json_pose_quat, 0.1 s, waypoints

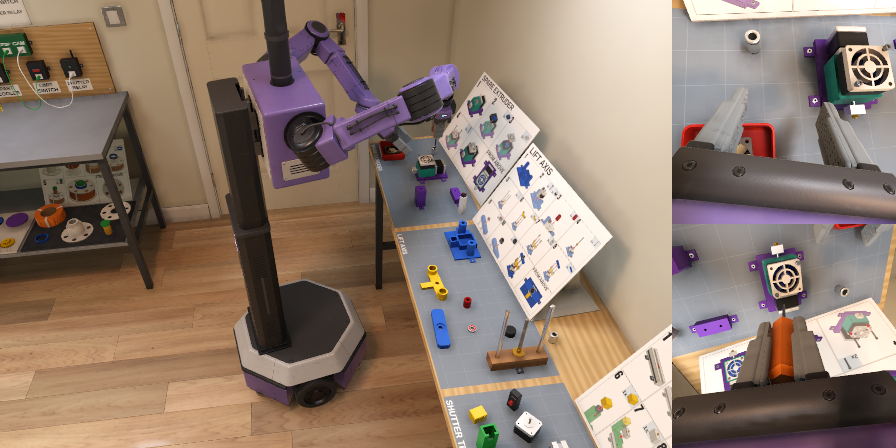R 536 -21 197, 7 21 -97, 18 96 22, 20. L 498 125 69, 62 -27 -73, -40 -92 0, 70. Base. Camera -204 -1418 1119, 20 74 -64, 95 -30 -5
{"right": {"position": [0.536, -0.021, 0.197], "rotation": [0.025, 0.091, 0.989, 0.109], "gripper": 0.020}, "left": {"position": [0.498, 0.125, 0.069], "rotation": [0.075, 0.912, -0.190, 0.357], "gripper": 0.070}, "base": [0.000, 0.000, 0.000]}

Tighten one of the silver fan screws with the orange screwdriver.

{"right": {"position": [0.540, -0.005, 0.188], "rotation": [0.002, -0.130, 0.991, 0.016], "gripper": 0.000}, "left": {"position": [0.498, 0.126, 0.069], "rotation": [0.074, 0.913, -0.187, 0.356]}, "base": [0.000, 0.000, -0.001]}
